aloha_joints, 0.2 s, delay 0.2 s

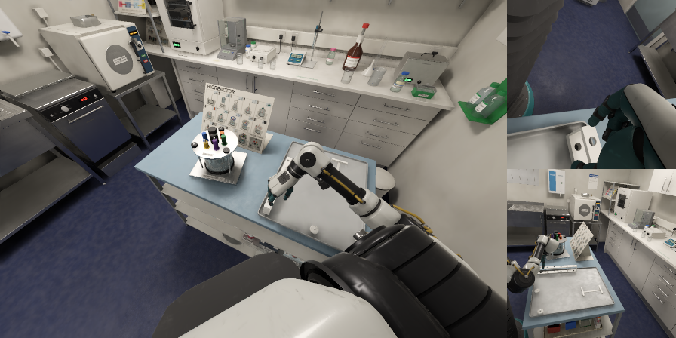R joints -4 48 124 84 -90 -57, 315 -263 108, -1 0 -100, 2 100 0, 29, tips 15 16 124, 15 77 126, 6 44 74, -10 40 66, -21 39 59. Torso joints 449. Base. Head -25 50. Camera 60 -38 688, 58 -27 -77, -42 -91 0
[-0.070, 0.843, 2.158, 1.470, -1.569, -1.003, 0.30, 0.015, 0.016, 0.124, 0.015, 0.077, 0.126, 0.006, 0.044, 0.074, -0.010, 0.040, 0.066, -0.021, 0.039, 0.059, 0.449, 0.000, 0.000, 0.000, -0.437, 0.871]

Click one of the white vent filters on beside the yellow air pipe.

[-0.151, 0.910, 2.167, 1.522, -1.514, -1.116, 0.31, 0.015, 0.016, 0.124, 0.015, 0.077, 0.126, 0.006, 0.043, 0.073, -0.010, 0.040, 0.065, -0.021, 0.039, 0.059, 0.449, 0.000, 0.000, 0.000, -0.435, 0.872]
